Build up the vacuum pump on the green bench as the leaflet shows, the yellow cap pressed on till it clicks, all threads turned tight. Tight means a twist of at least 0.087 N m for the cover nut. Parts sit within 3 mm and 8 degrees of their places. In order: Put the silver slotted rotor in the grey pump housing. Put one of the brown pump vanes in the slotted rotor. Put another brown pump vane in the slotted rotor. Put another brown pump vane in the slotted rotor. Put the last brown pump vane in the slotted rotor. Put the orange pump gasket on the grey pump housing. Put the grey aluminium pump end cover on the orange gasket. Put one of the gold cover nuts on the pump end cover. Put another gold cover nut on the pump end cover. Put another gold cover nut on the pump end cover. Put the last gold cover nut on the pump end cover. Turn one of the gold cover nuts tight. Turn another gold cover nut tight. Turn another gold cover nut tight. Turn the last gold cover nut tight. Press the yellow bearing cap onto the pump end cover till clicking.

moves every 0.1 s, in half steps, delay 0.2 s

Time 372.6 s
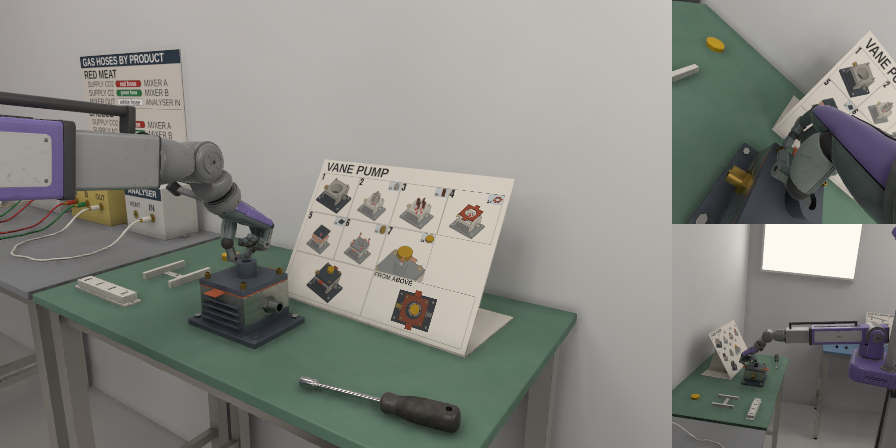C514 R457580489499600498567502574000t518538604i519556603m507532571r492529565l483531557e430525446

R498504498500632498500
R498504498500634498500
R498504498498634498500
R498504500498634500500
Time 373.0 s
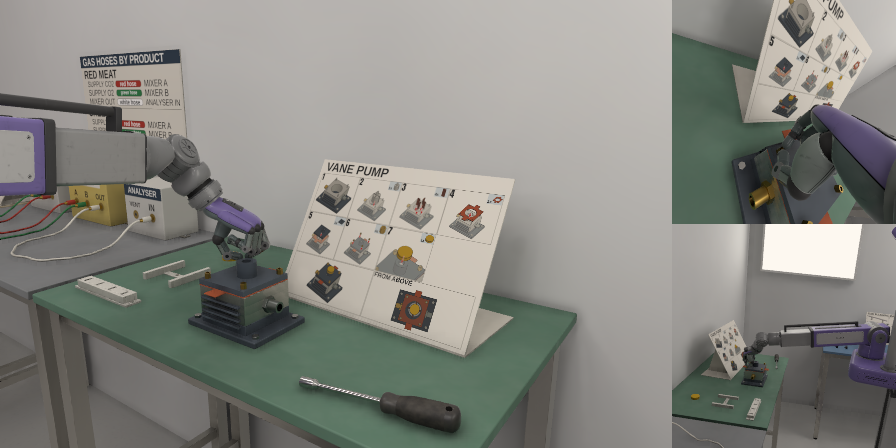C514 R456580489499600501600501498000t518538604i519556603m507532570r492528564l483531557e419526460

R498504500498632500500
R498504500500632500500
R500504500506632501500
R500504500512628500500
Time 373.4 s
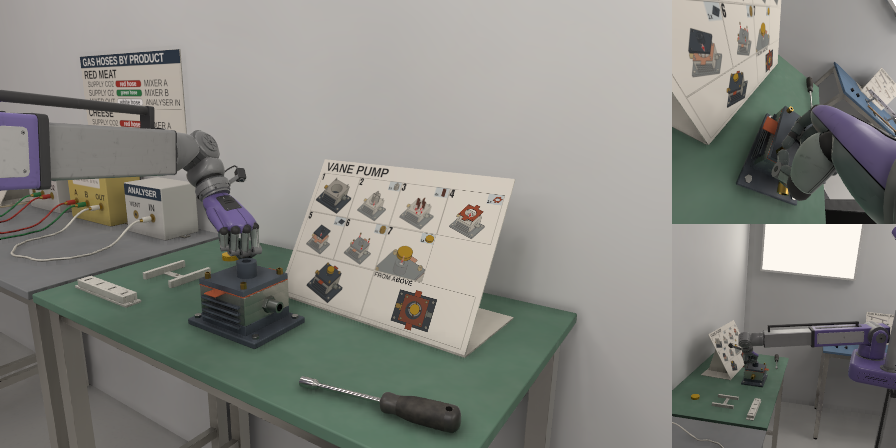C514 R455580490500600501563501422000t518538604i519556603m507532570r492528564l483531557e423526483

R500504500512590498500
R502504498506542499500
hold
R502504498500502502500
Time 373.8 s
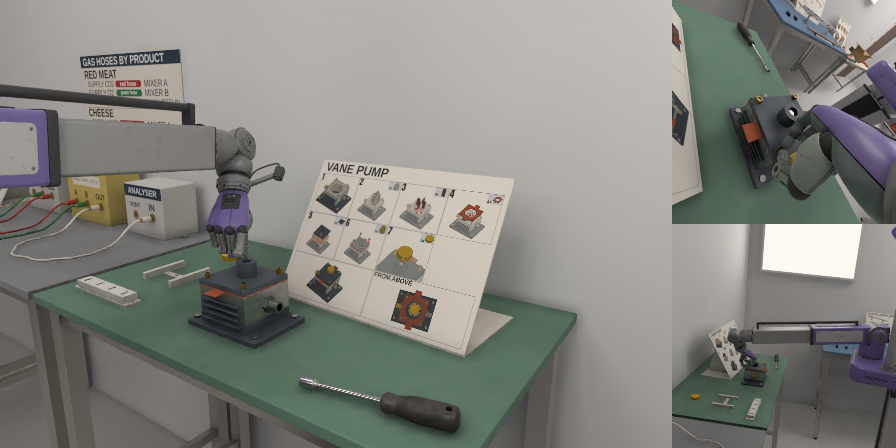C514 R455580490504600507497507400000t518538604i519556603m507532570r492528564l483531557e438525492

hold
hold
Rt502513491i503488492r500500499
R502504498500498500500t500501499i500499499r500500499
R502504498500496500500t500499500i500501500r499500500
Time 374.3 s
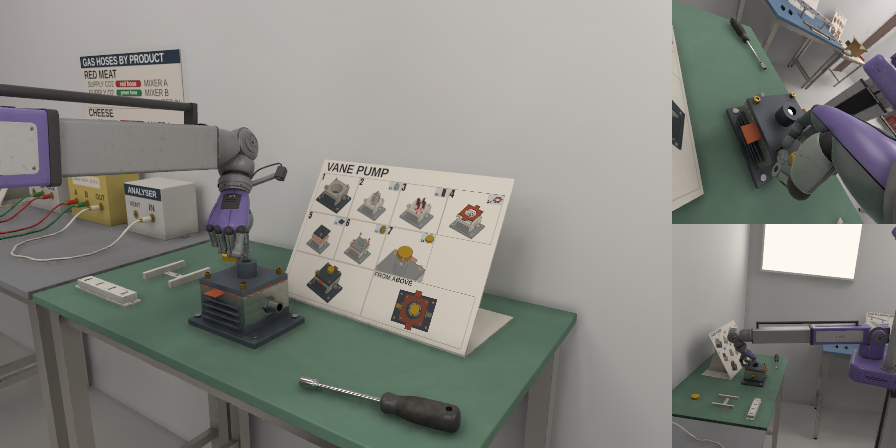C514 R455580490504600507495507400000t518538604i519556603m507532570r492528564l483531557e440525492

R502504498498488500500r499500500
R501502496492450503500t500498500i500501501r500500499
R501502496486406504500i500502501r500500499
R501502494486376502500t500494501i499505502
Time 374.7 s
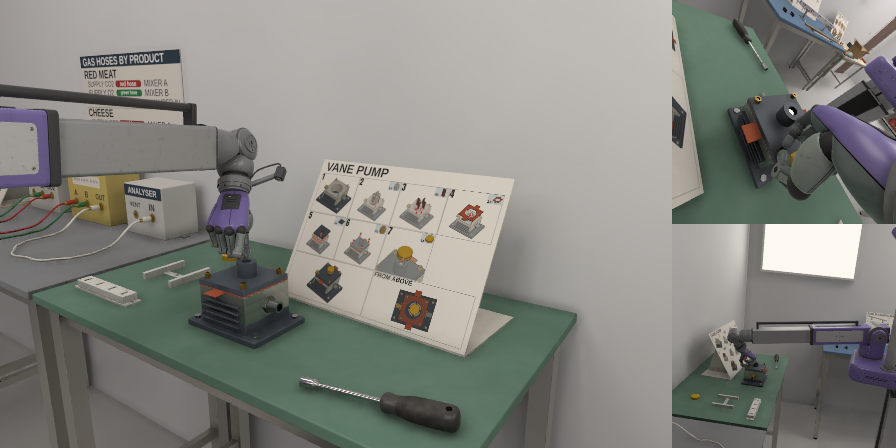C514 R455580490504600507498507400000t518537604i519556603m507532570r492528565l483531557e439526492

R501500494494368499500t499492500i498509502m500500506r500500504l500500506
R503498493498366498500i498509502m500500508r500502509l500500505
R503496493500366498500t500499500i499504501m500502508l500501509
R503496495502364498500t500502500i500499500m500501505r499501505l500501505
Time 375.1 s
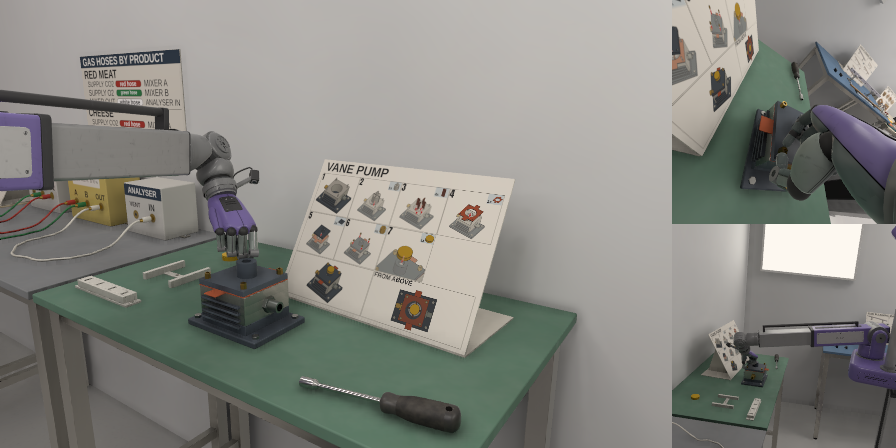C514 R455581490499600500562501422000t518532604i519561604m507532571r492528566l483530558e426527486

R503496495502364500500m500501503r499501505l499502507
R503496495502366500500m500501503l500501502
R504498497502366500500m499501503r500501503l500501502
R504496497502370500500m499501503l500501502
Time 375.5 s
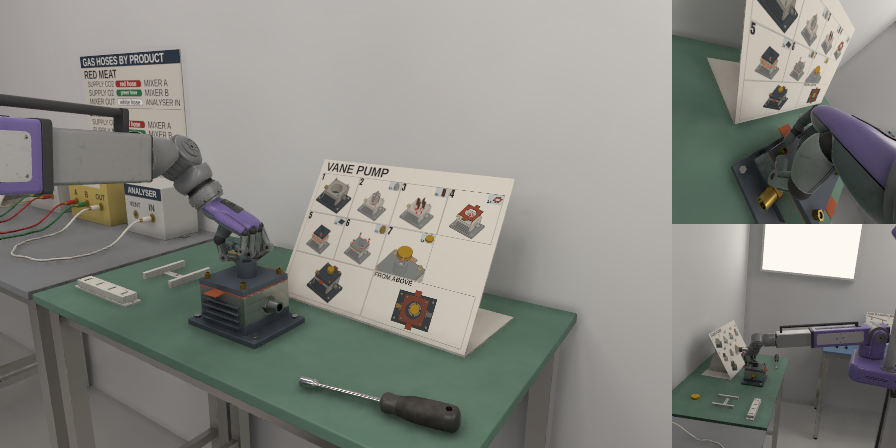C514 R456581489498600499600501498003t517531604i518564605m507533580r491530575l482531566e419527464

R504494499498376500500m500501503l500500503
R504494501496378501500m500501503l500500503
R504494501494378501500m500501503l500500501
R504494501495374505500m500501503l500500501
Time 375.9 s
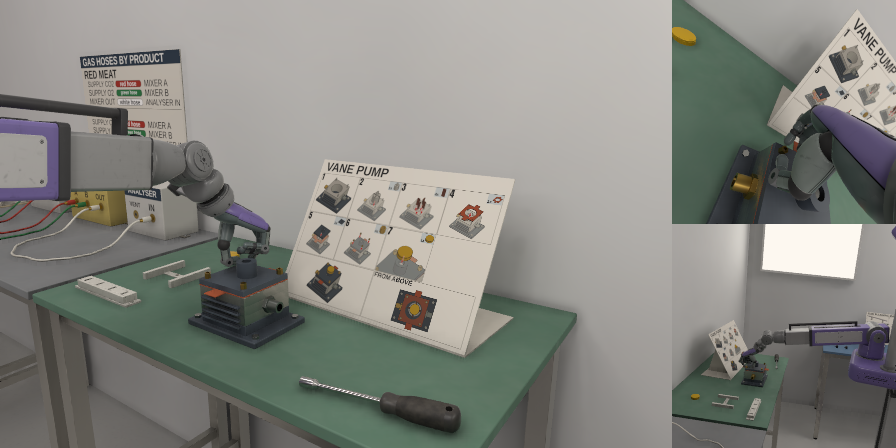C514 R456581489499600497575503566002t517531604i518564605m506534583r491531578l482532568e427526447

R502496502497372508500m500501502
R503496504499370510500
R502498502501368510500
R502498500504366512500
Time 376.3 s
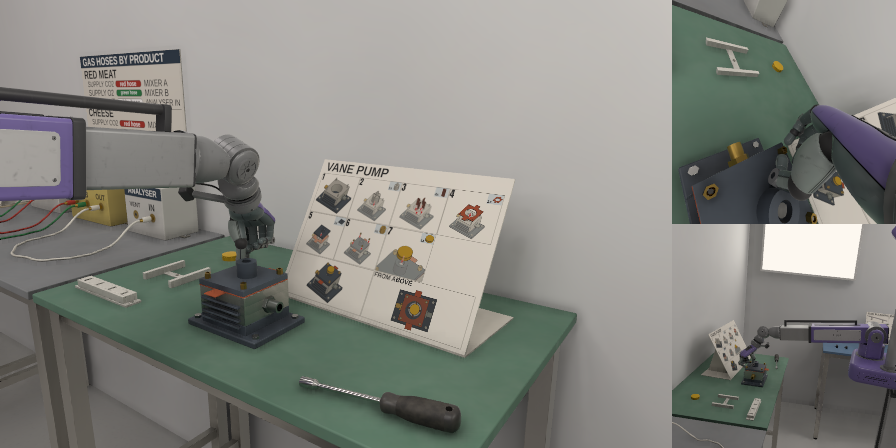C514 R457580490502600492493508599002t518532604i518564605m507535586r491531578l482532570e445525447

R500498500506366511500
R498498500507366509500
R496496499505368507500
R496496499504366501500
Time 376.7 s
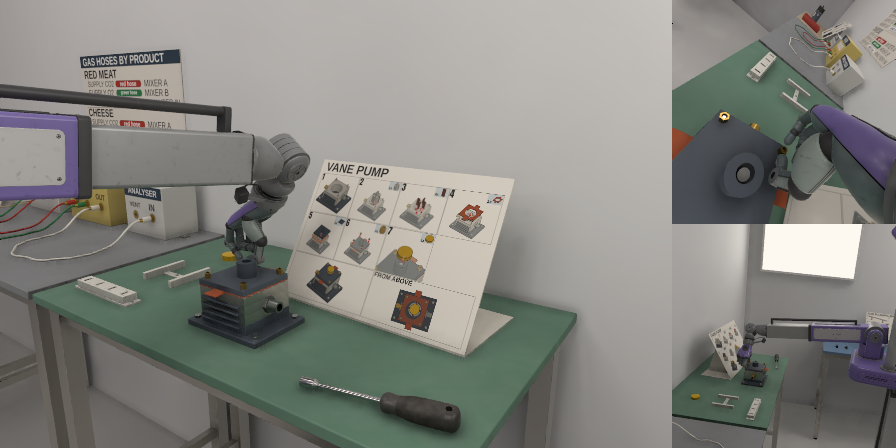C514 R457581491503600496420505559003t517532604i518564605m507536587r491531578l482532570e464526460

R495496497507366495500
R495496497507398493500
R497496496503442495500
R500496498
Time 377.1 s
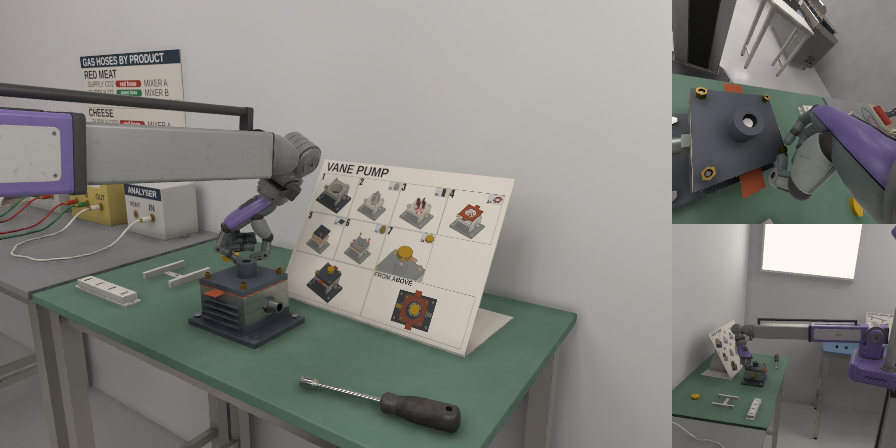C514 R456581491503600503403504478003t517532604i518564605m507536587r491531578l482532570e466527479

hold
hold
Rt500502500i500498499
Rt500505500i501495499
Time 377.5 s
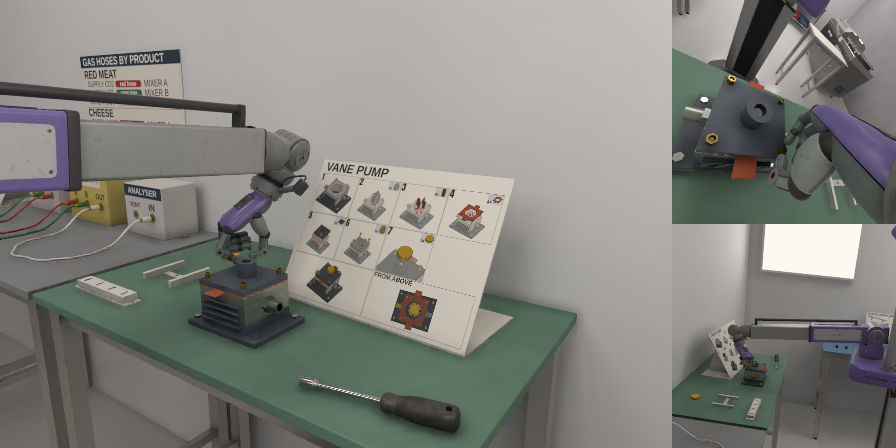C514 R456580491504600506411506454003t517532604i518564605m507536587r491531578l482532570e462526484

hold
Ri501495499
Rt500502500i500495499
Ri500495499
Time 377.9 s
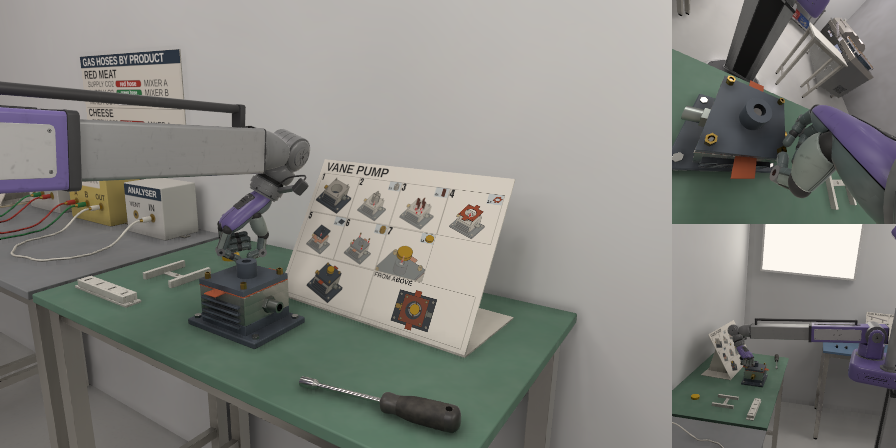C514 R456580491504600505411506454000t517536604i519560604m507536587r491531578l482532570e462526484

Rt500498500i500499500
Rt501501498i501497498m500500499r500500498l501500499
R502498498500512500500t501504498i501495497m500499497r500499497l501500498
R504500497495554505500
R506500499491598509500t500503499m500499497r500499497l501500498
R506500497493624509500
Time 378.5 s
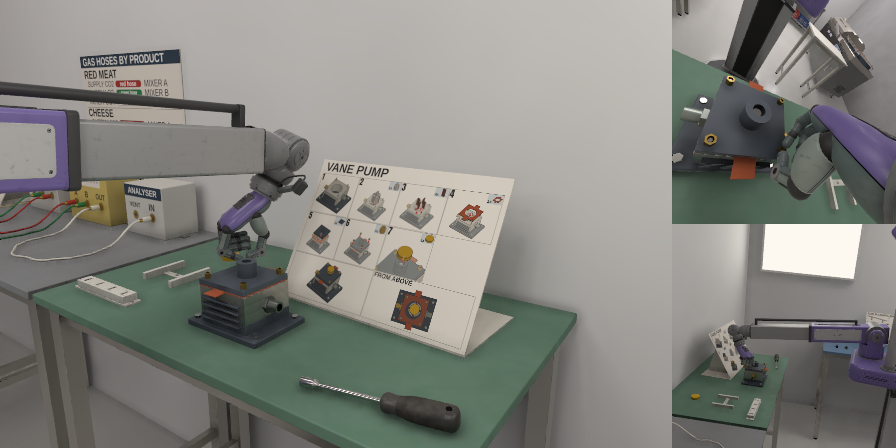C514 R456580491504600505410506456000t518537603i519557604m507536586r491531577l482532569e462526484

R506500497496634503500r500500498
R503500495495634497500r500500498
R503500495493632493500
R503502495495634493500
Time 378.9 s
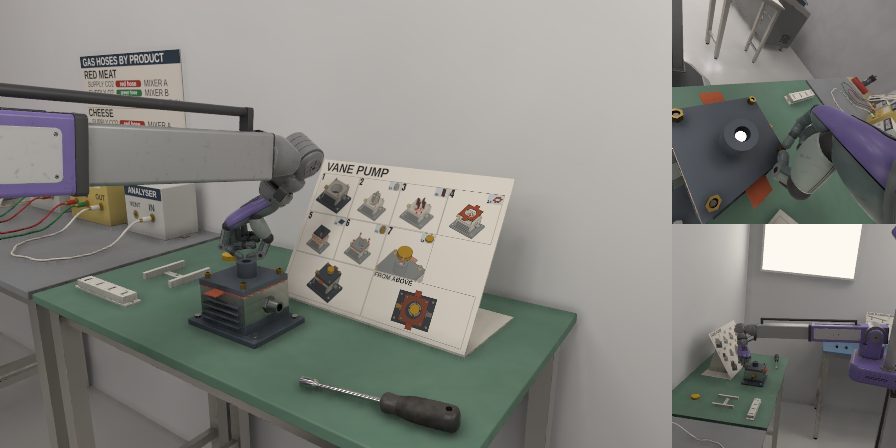C514 R456580491501600498403502526000t518537603i519556603m507535583r492530575l482532567e468527469

R501502494499634492500
R501502494503634490500
R501502492505634489500
R499502492507630493500
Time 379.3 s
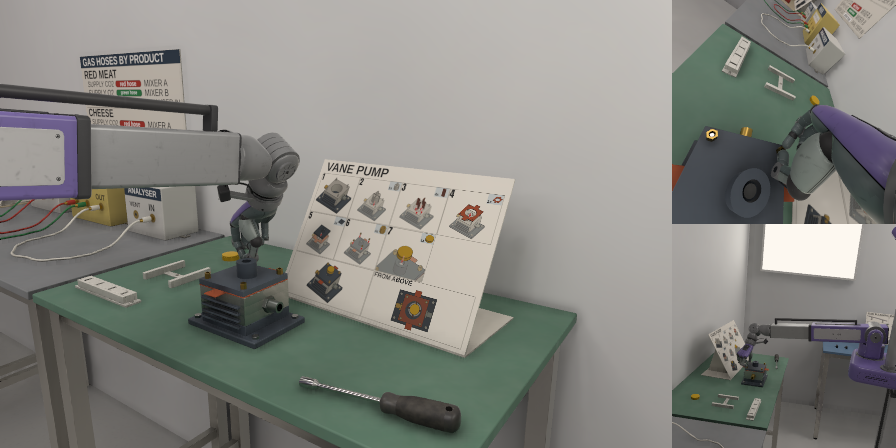C514 R457580491501600492457508590000t518537604i519556603m507535583r492530574l482532567e456525452

R499502492511624494500
R497502494512622496500
R497502494510620497500
R495502497506624497500t500503498m500500499
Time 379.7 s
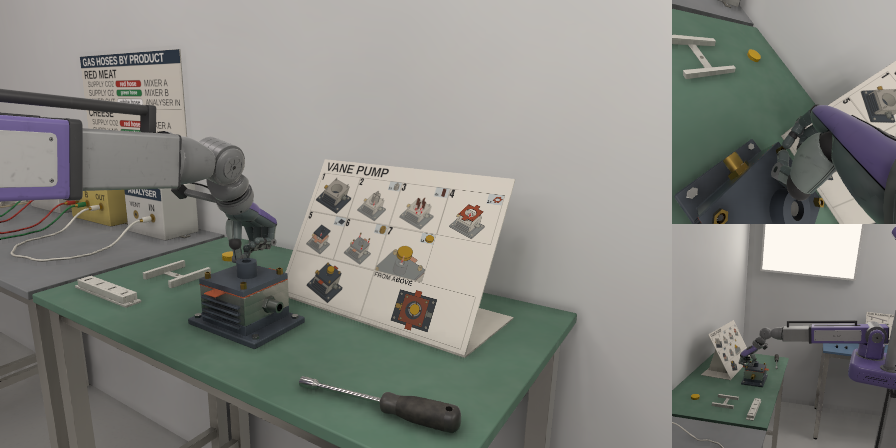C514 R457580490500600494530506595000t518538604i519556603m507535583r492530574l482532567e435525445

R495502497502628498500t500504497r500500498l501500500
R496502499499632496500t500505496i501495498m500500498l501500499
R498502498497634496500
R498502500498636498500t500507496i501494498m500499498r500499498
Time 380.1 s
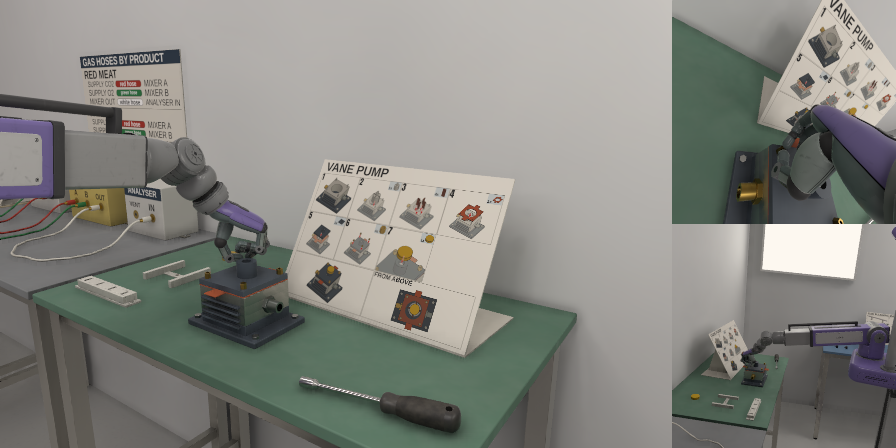C514 R456580489498600500594502535000t518538604i519556603m507535582r492530574l482532567e421526454

R498502500498636500500t500507495i501493497r500499498l501500499
R498502502498634500500
R500502502498632500500t501509494i502492496m500500499r500500497
R500502502504634501500
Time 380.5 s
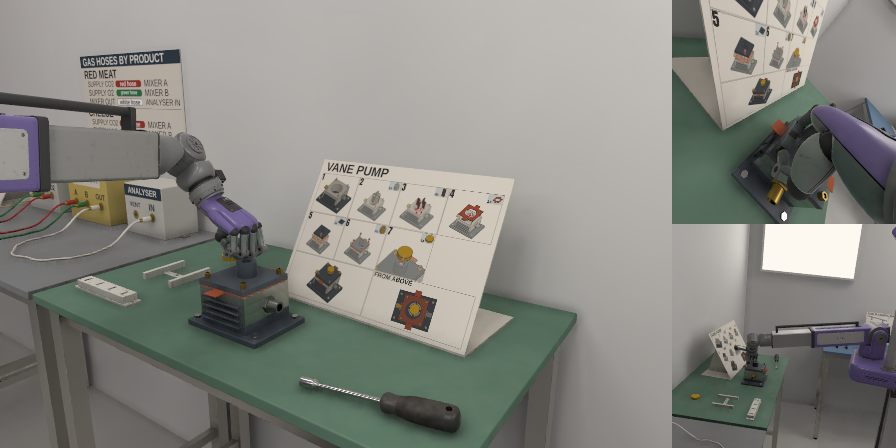C514 R455580489500600501587501450000t518538604i519556603m507534580r492530573l483532565e420526476

R500502502512632500500t501510493i502491495m500500498l500500499
R502502500512598500500
R504502499506550501500t501512492i498491495r499500498
hold
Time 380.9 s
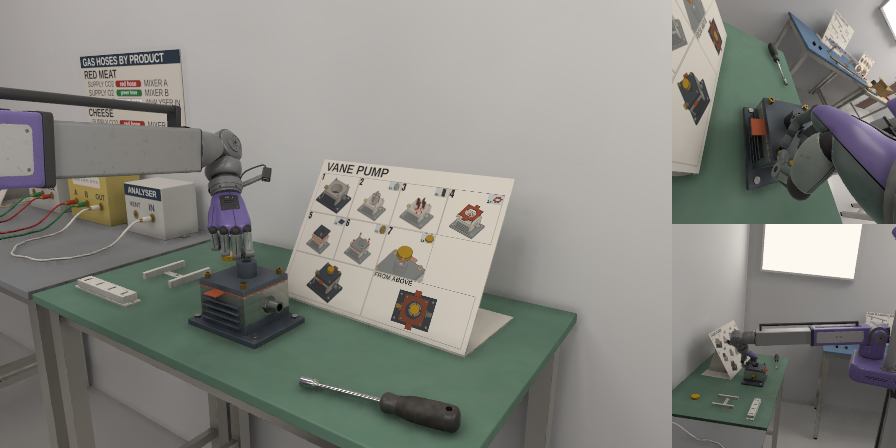C514 R455580490502600505518504402000t518538604i523555603m507534579r492530571l483531564e435526492

Rt504513491i496491495m500499499r500500498l501500499
R499502496t505515490i498489493m500499498r500500497
Rt503510493i498489493m500500499r500500498
Rt501503498i502497498m500501501r500500501l500500501
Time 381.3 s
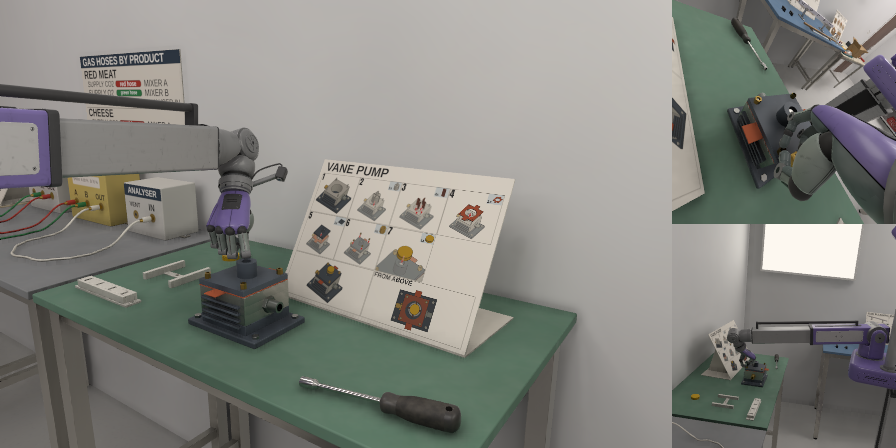C514 R455580491504600507496507400000t516538604i523555603m507534578r492530570l482531563e440525493

R497504496500498500500t499500499i504499499
Ri503500500
R502504498498484500500t498499500i501501501
R503502495492440503500t499498500i501502501
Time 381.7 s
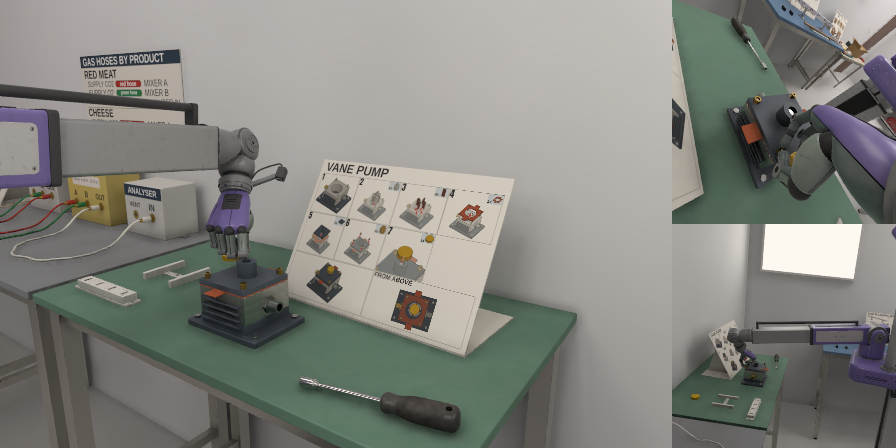C514 R455580490503600507496507400000t517538604i523555603m507534578r492530570l482531563e440525492

R503502495486398504500t501495501i500506502m500500503r499501503l500500502
R501500496488372502500t501493500i496511502m500501506l500500504
R501498494494366499500t502493500i496508501m500501507l500500505
R501496494500366500500t501497500i495504500m500502505r500501503l501500504
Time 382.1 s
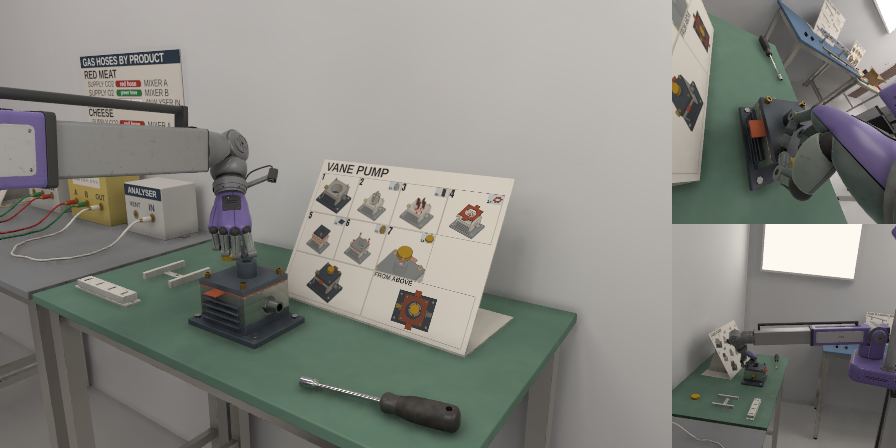C514 R455581490500600503528503404000t516536604i524557604m507534579r492530571l482531563e433527491

R503498493502366500500t501501500i498500500r500501503l501501504
R503498495502366498500i498499500m499501502
R503498493502368498500r500500502l500501502
R503498495502366500500r500500501l500501502
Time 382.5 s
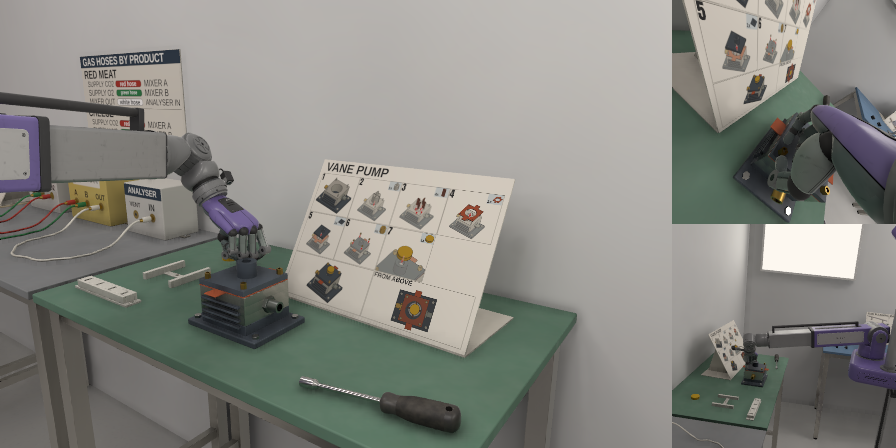C514 R456581490498600500592502460005t517530604i519565605m507536586r491531576l482531568e420527474

R504496497502368500500
R504496499500370500500
R504494499498376500500
R504494499496380501500
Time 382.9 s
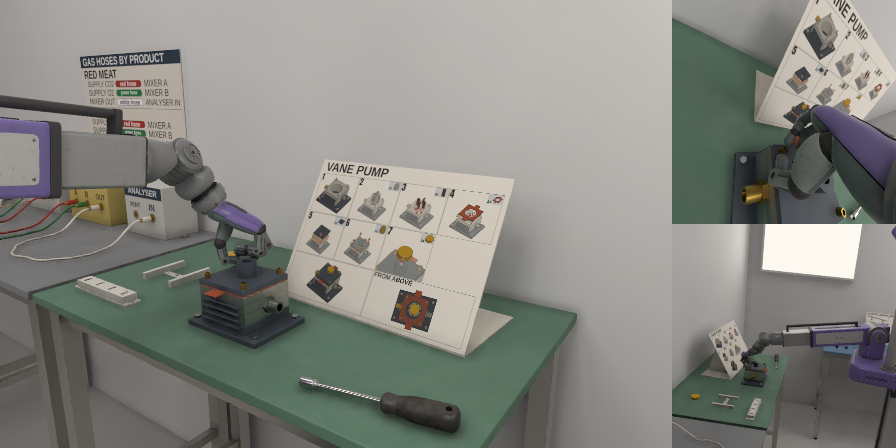C514 R456581490498600498590502544003t518532604i518564605m506536587r491532578l482532570e422526453

R504494501494378503500
R502494502495376505500
R503496504497372508500
R500496502499368510500
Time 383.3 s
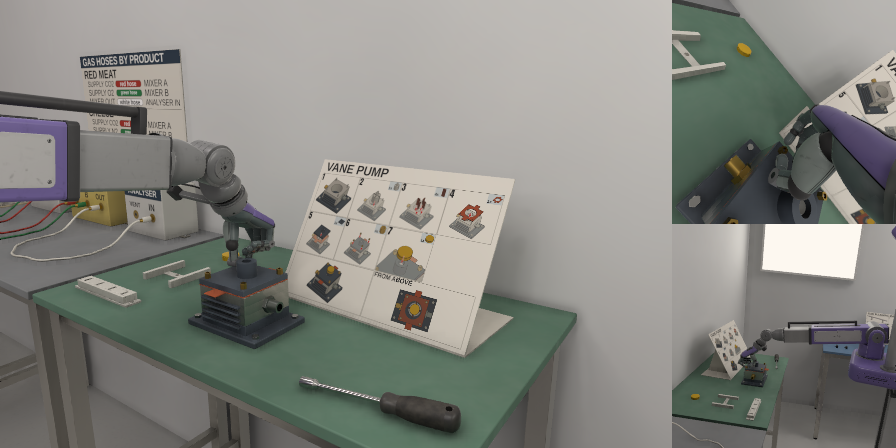C514 R457581490502600493531506595003t518532604i518564605m506536587r491532578l482532570e436525445

R502498502502366512500
R500498500504364512500
R500498500508364511500
R498498498507368509500
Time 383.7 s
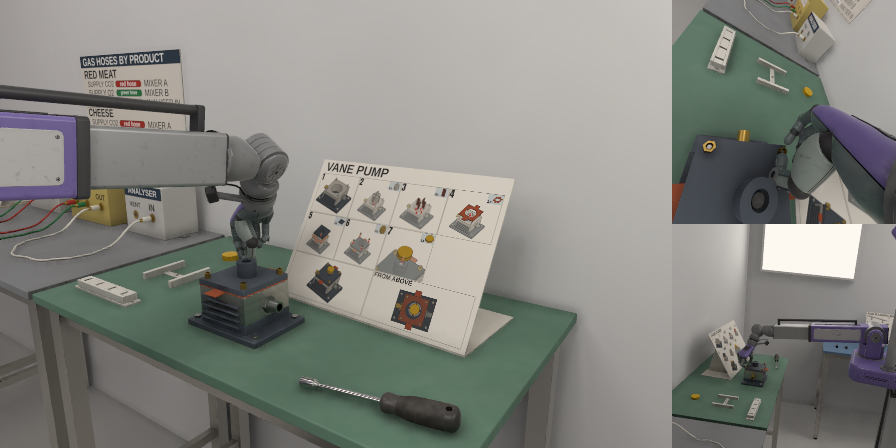C514 R457580491503600493450508586003t518532604i518564605m506536587r491532578l482532570e456525453

R498498498505366507500
R496496499504364499500
R496496499507370493500
R495494497507406493500
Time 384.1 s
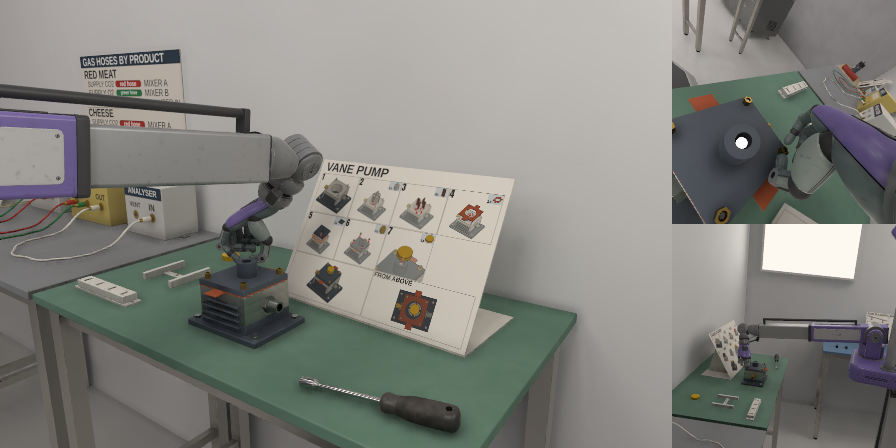C514 R456581491502600500401502516003t518532604i518564605m506536587r491532578l482532570e468527470

R497496496501452496500
hold
R500498498498498500500
hold
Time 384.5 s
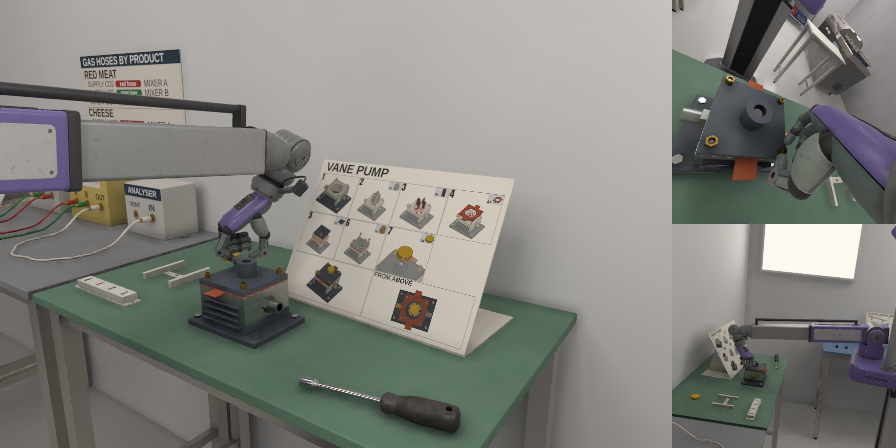C514 R456580491504600506411506455003t518532604i518564605m506536587r491532578l482532570e463526483

hold
Rt500502500i500497499
Rt500504500i501495499
Rt500504500
Rt500503500i501495499
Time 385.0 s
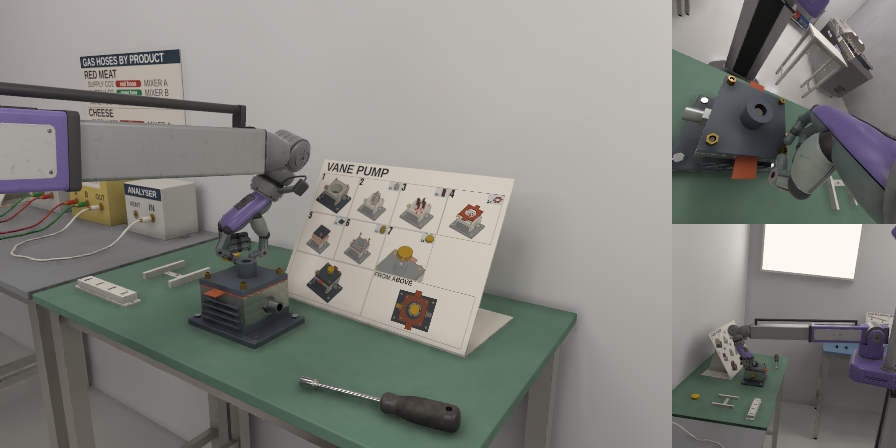C514 R456581491504600505411506454002t518533604i518563605m506536587r491532578l482532570e463526484

Rt500502500i500495499
Rt500502500
R500498498t500502500i500501500
Rt500502498i501496497m500500499r500499498l501500499
R500498498500516502500m501499498r500499497l501500498
R502498500495560507500t500502498i501494497m501499497r500499496
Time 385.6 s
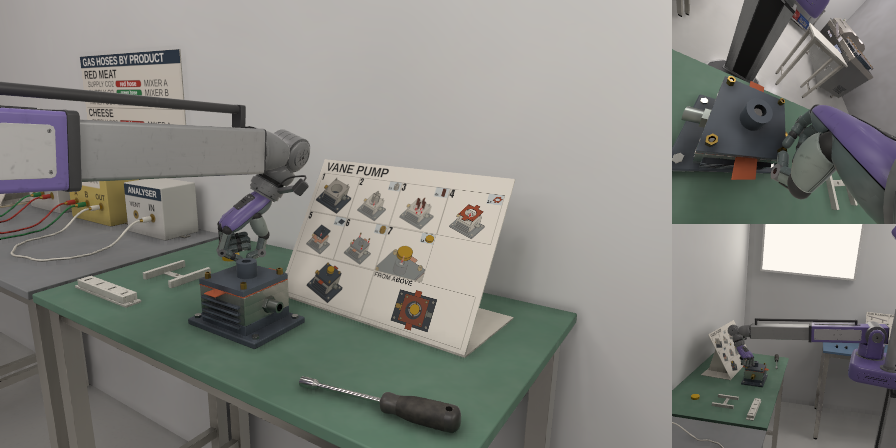C514 R456580491504600505411506454000t518537604i519558604m506536587r491532578l482532570e462526484

R504498499491600509500t500503499m500499497l501500498
R506500497493622507500i500497499r500499497
R506500497496626501500
R503500495495628495500t501504498i501496499m500499499
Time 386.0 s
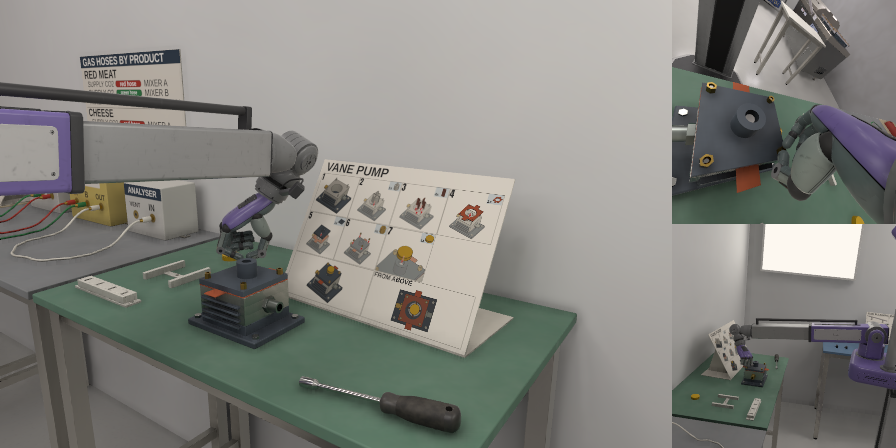C514 R456580491502600501401502485000t518537603i519556603m507535584r491531576l482532568e467527479

R503500495493628493500i501495498m500499498r500500498l501500500
R503500495495628493500t501505497l501500499
R501502496499626492500
R501502494503628490500t502507495i501494497m500500498r500499497
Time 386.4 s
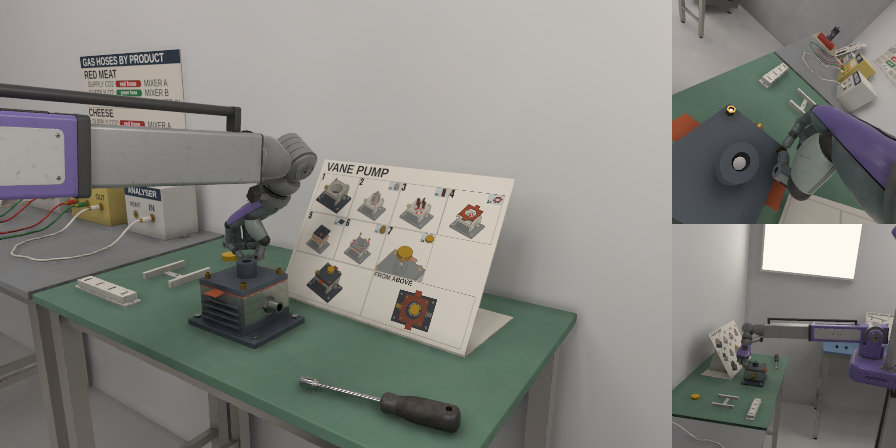C514 R457580491502600494423505563000t517537604i520556603m506535582r492530575l482532567e463526460

R499502492505626491500
R497502492507626491500t503508495i501494498l501500499
R497500492509608493500
R497500496507566495500t504509494i501493497m500499499r500500497
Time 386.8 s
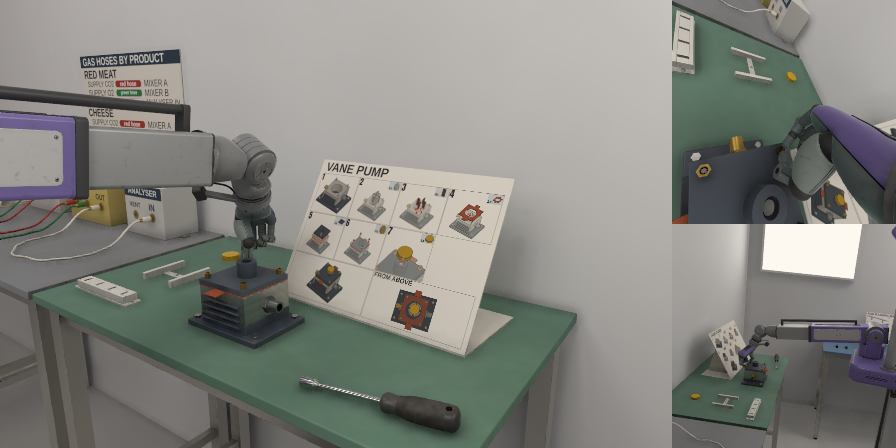C514 R457580490501600492495508600000t516538604i520555602m506534580r492530573l483531565e447525447

R498502498504526497500t505510493i501492496m500499498l501500499
hold
Rt505511492i501491495r500500497
Rt505510494i501492495r500500498
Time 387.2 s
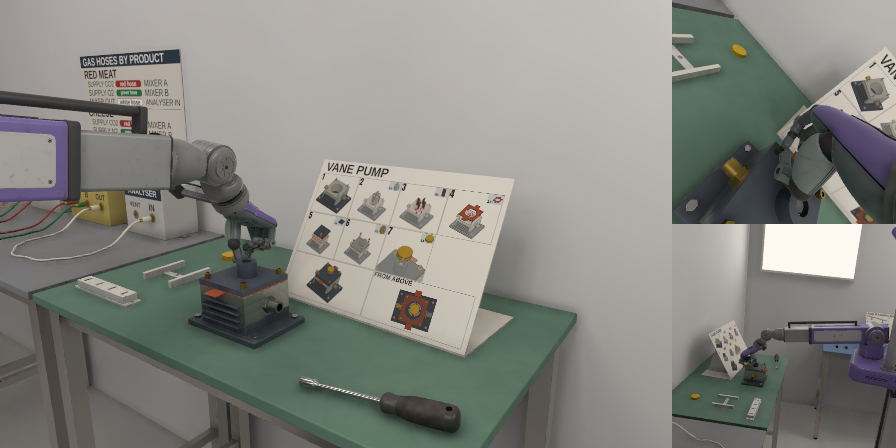C514 R457580490500600496543503590000t515538604i520556603m506534579r492530571l483531564e435525444

Rt502504497i500497498r500500499
Rt499500500i500501500r500500501l500500501
R494502499498498498500t499499500
R496502499498496498500
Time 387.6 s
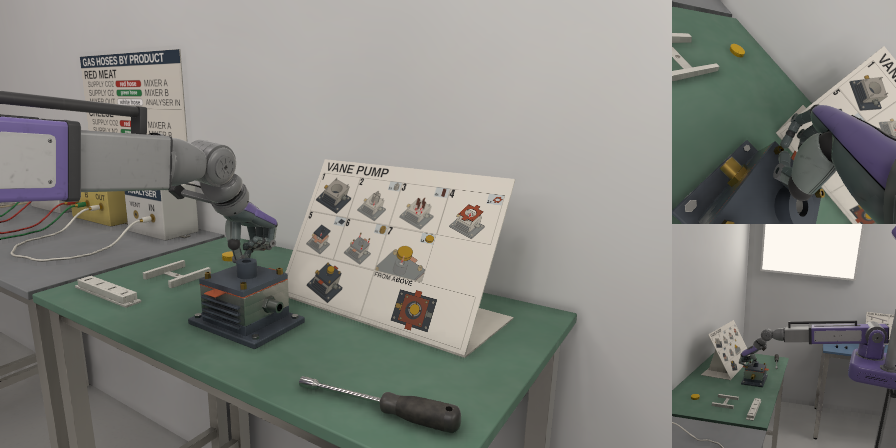C514 R458580490500600496544503590000t516538604i522556603m506534578r492530570l483531563e434525444

Rt501498500i500502501
R500500498500496500500t501497500i500503501
R500484502500488500500t501493500i499508503m500501502r500500501l500500501
R503466508500478500500t502494500i499509502m500501505r499501503l500501502
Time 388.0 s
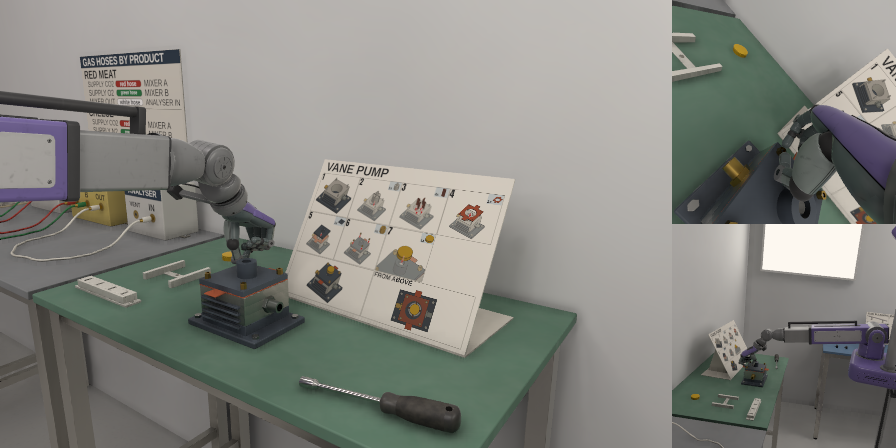C514 R457580490501600495542504591000t514537604i520556603m506534578r492530571l483531564e434526445

R507456531500454502500t502497500i498505501m500502507
R513458559503432504500t502500500m500502506r499501503l500501502
R520462580505416505500t501501500i499499500r500501503l500501502
R520466584505412505500m500501502l500501502
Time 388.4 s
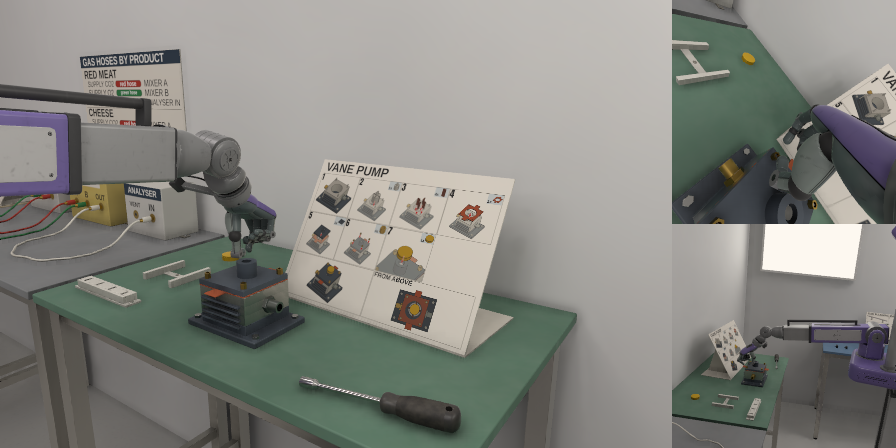C514 R457576492501600495528504596004t516530604i519565605m506535582r492530574l482532565e438522446

R517470574505422503500r500500502l500500504
R512478557505440503500l500500504
R509488531505464503500r500500501
R506494511502484502500
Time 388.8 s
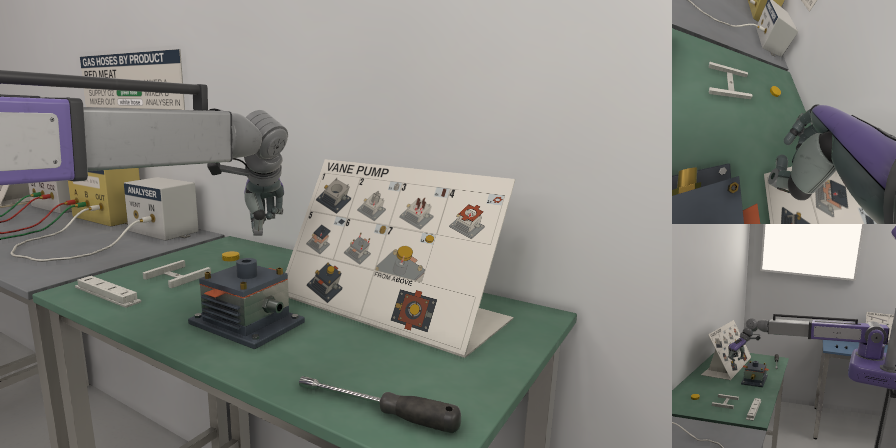C514 R461570507501600498475502597004t517531604i518564605m506536586r491531577l482533568e455517462

R502496500
hold
hold
Ri499500501m500500501
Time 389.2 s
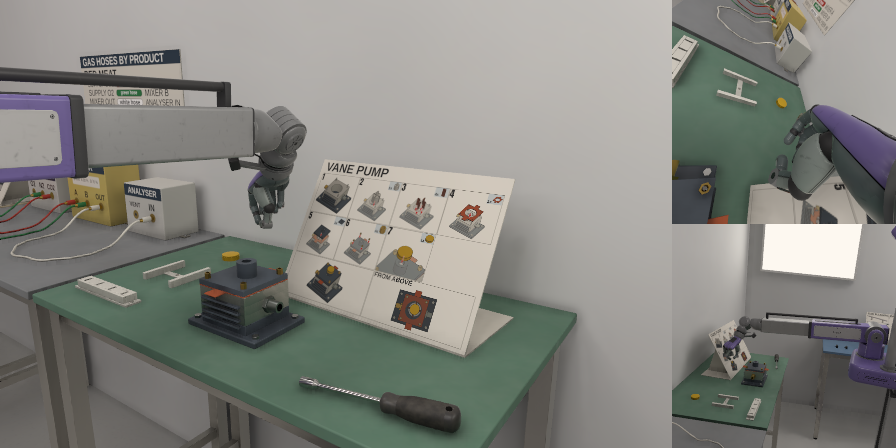C514 R462568512500600499460501592004t517531604i518564605m506536586r491531578l482532570e461516468

Rt501495506i499507508m499504508
Rt501482514i500521514m498518524
Rt499468517i504532513m499547535
Rt499468512i505531506m499556528
Rt498475504i505519500m502546513
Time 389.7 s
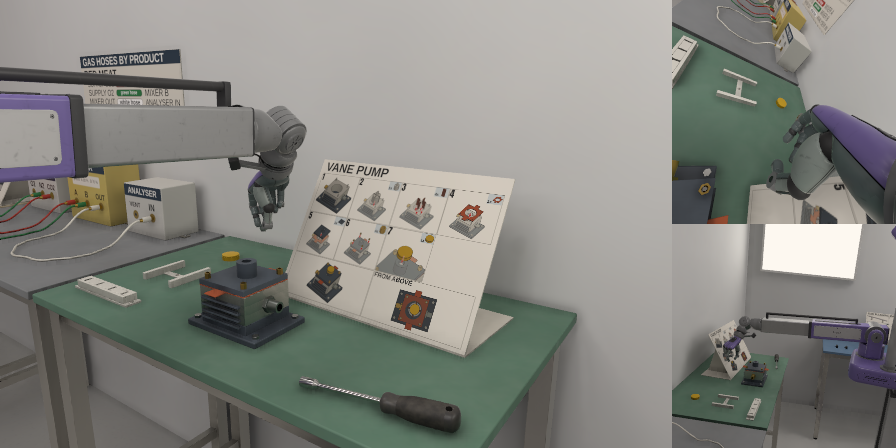C514 R462568512500600499460501592015t518526610i517572613m505541596r491531578l482532570e461516468

Ri503508499m502528501
Ri502503499m501514499
Rt499498500
R499498496m500503500
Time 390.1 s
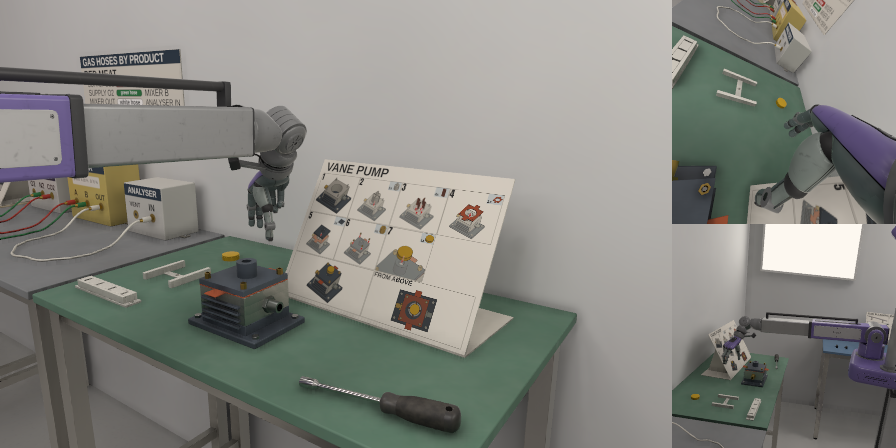C514 R462568512500600499460501592093t516491622i523603619m506600623r491531578l482532570e461516468

R497498494 B502500500
R494498489 B504501500
R494498485 B506502500
R491498481 B508503500
